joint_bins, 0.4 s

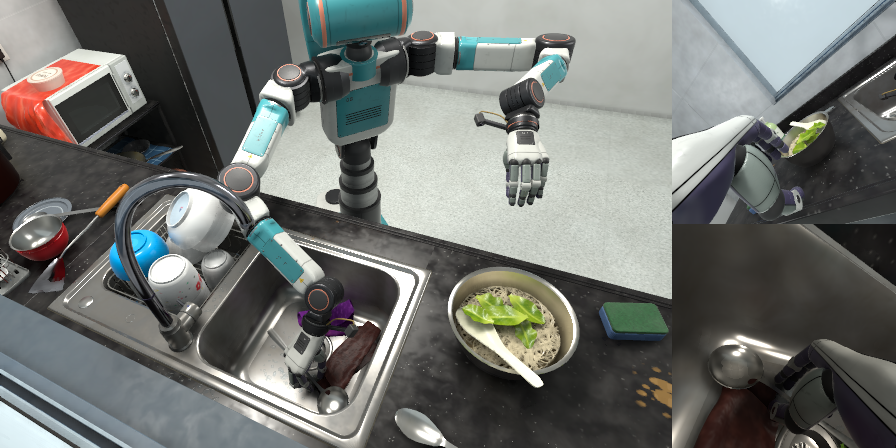R joints 84 43 -102 69 45 -66 117, 680 -383 9, 16 6 -98, 39 -92 0, 22, tips 15 29 122, 24 66 123, 6 66 123, -9 31 77, -18 32 69. L joints 99 61 -82 118 54 -41 44, 610 130 329, 41 -23 -88, -76 44 -47, 49, tips 14 -16 122, 21 -80 123, 4 -80 123, -13 -81 119, -28 -82 106. Torso joints 257. Camera 1126 -391 957, -68 17 -71, 34 94 -10

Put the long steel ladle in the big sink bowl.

130 130 129 131 129 125 127 65 128 126 128 128 130 128 128 129 129 128 128 128 128 128 130 128 128 128 128 128 128 128 135 128 128 128 128 128 128 128 128 128 128 128 128 128 128 128 128
